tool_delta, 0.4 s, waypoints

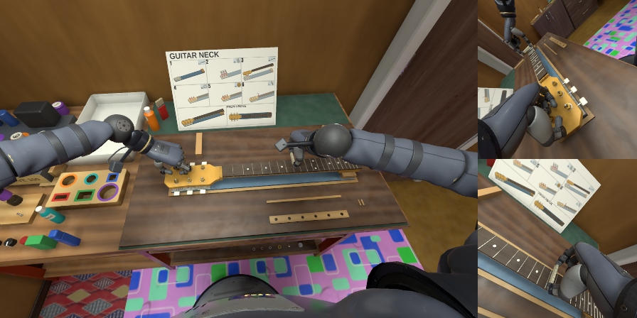R 173 523 387, -1 100 0, -8 0 100, 25, tips 15 18 125, 14 71 125, 6 45 62, -10 43 56, -22 42 51. L -205 576 357, 1 100 0, -100 1 3, 10, tips 17 -30 106, 17 -65 108, 6 -43 74, -10 -40 66, -21 -39 59. Base. Head -9 54. Camera 1493, 0 81 59, 100 0 0

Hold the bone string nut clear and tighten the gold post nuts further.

R500500501500500500485t501516497i502484496m500500500r500500500l500500501 L478500507502501553499t500500500i500500500m500499500r500500500l500500500 B500500500
